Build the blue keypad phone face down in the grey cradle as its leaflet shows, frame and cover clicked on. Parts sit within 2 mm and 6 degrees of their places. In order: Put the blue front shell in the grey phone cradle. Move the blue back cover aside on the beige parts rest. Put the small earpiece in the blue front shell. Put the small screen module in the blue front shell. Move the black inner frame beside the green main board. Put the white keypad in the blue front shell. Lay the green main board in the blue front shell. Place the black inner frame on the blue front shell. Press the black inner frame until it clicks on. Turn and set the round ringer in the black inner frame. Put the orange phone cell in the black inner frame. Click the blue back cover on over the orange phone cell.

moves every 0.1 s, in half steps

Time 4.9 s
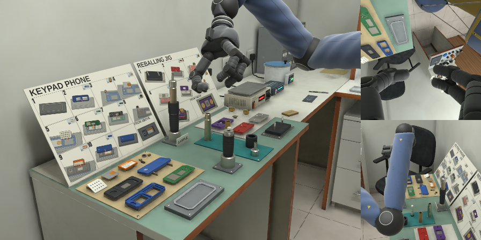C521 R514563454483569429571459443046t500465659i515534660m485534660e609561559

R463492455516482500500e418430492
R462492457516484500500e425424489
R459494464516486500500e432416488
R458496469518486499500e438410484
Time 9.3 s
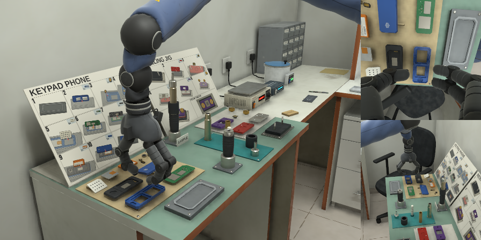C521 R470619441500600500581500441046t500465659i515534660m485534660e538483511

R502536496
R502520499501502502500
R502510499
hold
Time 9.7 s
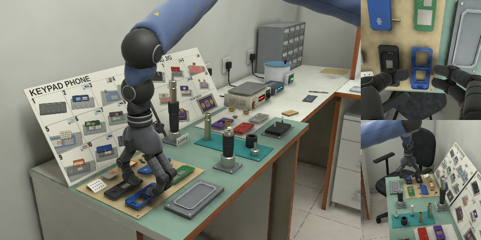C521 R471625441500600500580500440046t500465659i515534660m485534660e536487511

hold
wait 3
R500496500
hold
hold
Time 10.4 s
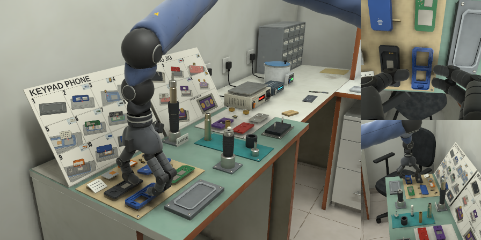C521 R470625441500600500580500440046t500465659i515534660m485534660e536487511

R502498499
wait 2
R501504495
R501512495
R501516495
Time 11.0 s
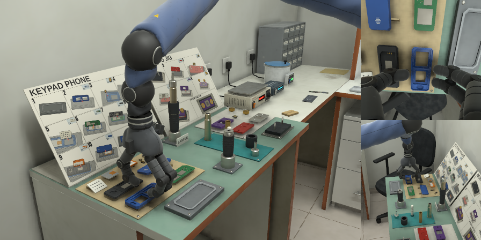C521 R471626441500600500580500440046t500465659i515534660m485534660e535488511

R501514497
R501510497
R502506496
R502502496
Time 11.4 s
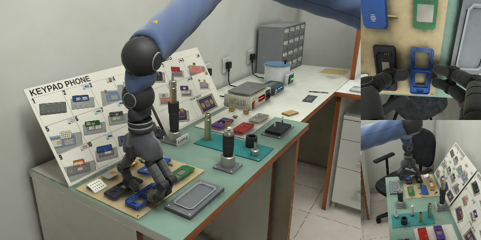C521 R470629441500600500580500440046t500465659i515534660m485534660e535490511

hold
hold
Rt500504500i500495500m500495500
hold
Rt500504500
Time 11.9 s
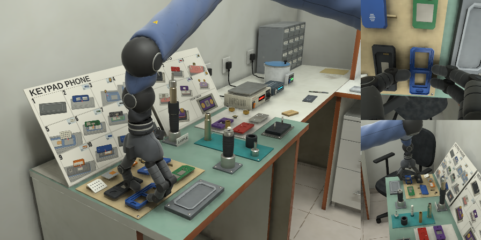C521 R471630440500600500580500440040t500468659i515530660m485530660e535491511

Rt500505500i500495500m500495500
Rt500502499i500499500m500499500
Rt500504498i500498499m500498499
Rt500505497i500497498m500497498
hold
Rt500506498i500496499m500496499
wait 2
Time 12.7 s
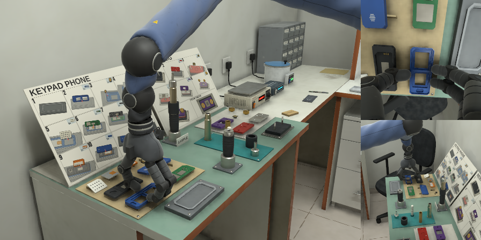C521 R471630441500600500580500440039t500468659i515530660m485530660e535490511

R502492499
R502482499
R511468498
R524458497
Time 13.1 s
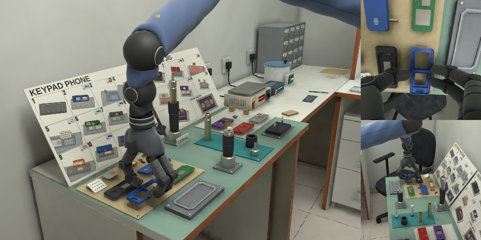C521 R472625441500600500580500440039t500468659i515530660m485531660e536488512

R547454497e530470519
R568460496e537472526
R587476496e542480535
R597494497e539492537
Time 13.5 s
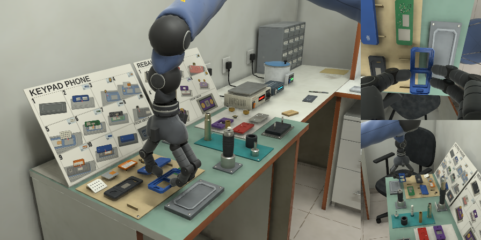C521 R488619440499600500580501440039t500469659i515531660m485531660e544482517

R590512497499500498500e531508535
R575524496e519518528
R550534498e507524519
R527536498
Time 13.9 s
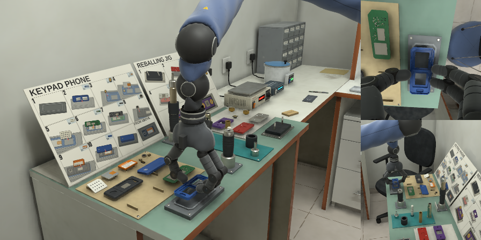C521 R502625440499600500580501440039t500469659i515531660m485531660e548484522

R512526497
R505514497
hold
hold
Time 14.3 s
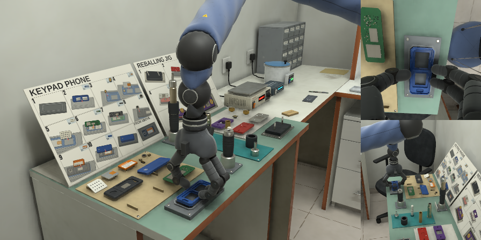C521 R503628440500600500580500440039t500469659i515531660m485531660e547487523

hold
R499502498
R498506497499500498500
R498506497
R499504498
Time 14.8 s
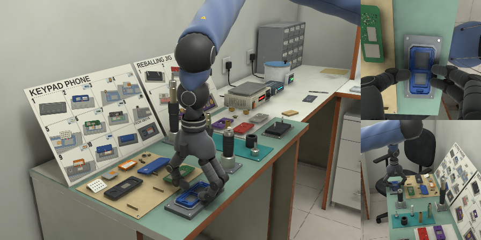C521 R503629440500600499580499440039t500469659i515531660m485531660e547489523

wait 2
Rt500504499m500496499
Rt500501500i500499500m500499500
Rt500499500i500501500m500501500
Rt500498500i500503500m500503500
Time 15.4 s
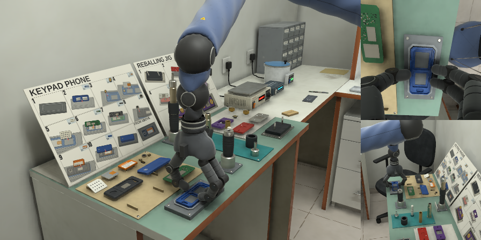C521 R503629440500600499580499440040t500468659i515531660m485531660e547489523

Rt500497500
Ri500502500m500502500
hold
R501500497
R501502497
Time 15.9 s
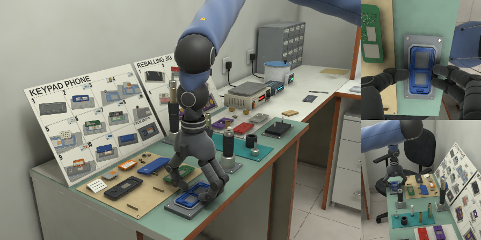C521 R503630440500600499580499440045t500466659i515533660m485533660e547489523

hold
hold
R501490497t500499500i500501500m500501500
R500478500
R491464512
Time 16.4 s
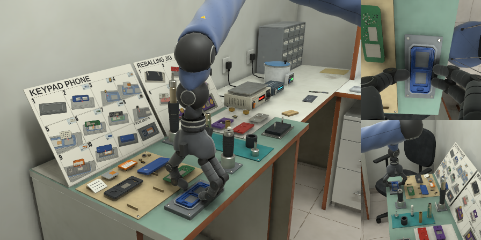C521 R502628440500600499580499440046t500465659i515534660m485534660e547488523

R482458528
R466458549e535476519
R455464565500498500500e536478520
R447474574e531490521
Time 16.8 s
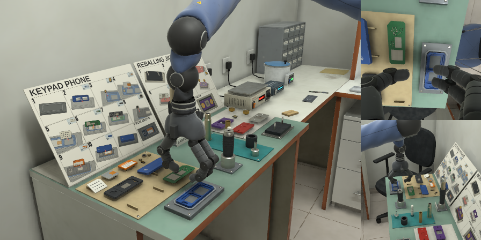C521 R497620449500600499580499441046t500465659i515534660m485534660e555482527

R445482578e525496518
R443492579
R443498579
R446504577504500502500
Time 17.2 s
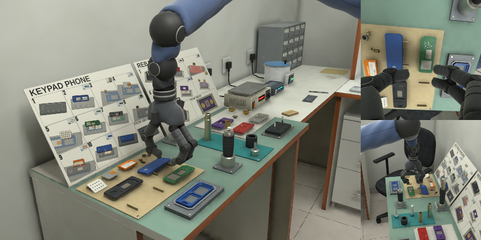C521 R483618469501600498581499441046t500465659i515534660m485534660e559483530

R450512572
R462520556e492518502
R472522538e491516501
R485520521
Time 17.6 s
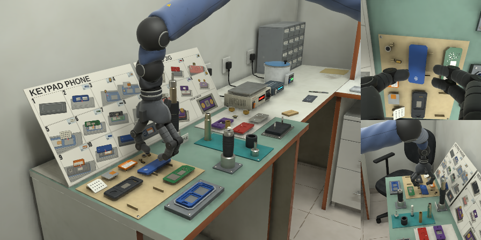C521 R474622482500600499581499441046t500465659i515534660m485534660e558486531

R496518505501498502500
R501510497
hold
hold
